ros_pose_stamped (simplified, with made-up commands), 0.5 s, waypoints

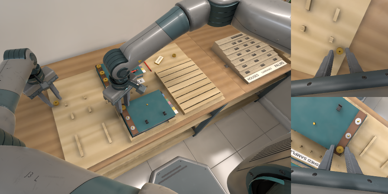R 512 204 85, 0 0 -100, -39 92 0, 33. L 705 466 38, 0 0 -100, -50 87 0, 38. Base. Camera 190 310 695, 45 -30 -84, -47 -88 6
right_pose: {position: {x: 0.5123, y: 0.2043, z: 0.0851}, orientation: {x: -0.198, y: 0.980, z: -0.001, w: 0.000}}
right_gripper: {position: 0.0328}
left_pose: {position: {x: 0.7053, y: 0.4660, z: 0.0378}, orientation: {x: -0.257, y: 0.966, z: -0.001, w: 0.002}}
left_gripper: {position: 0.0378}
base: {forward: 0.0000, left: 0.0000, turn_left: 0.000}

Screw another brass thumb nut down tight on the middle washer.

right_pose: {position: {x: 0.5541, y: 0.1234, z: 0.1061}, orientation: {x: -0.348, y: 0.937, z: -0.002, w: 0.001}}
left_pose: {position: {x: 0.7046, y: 0.4659, z: 0.0230}, orientation: {x: -0.257, y: 0.966, z: -0.001, w: 0.000}}
left_gripper: {position: 0.0000}
base: {forward: 0.0001, left: 0.0000, turn_left: 0.000}
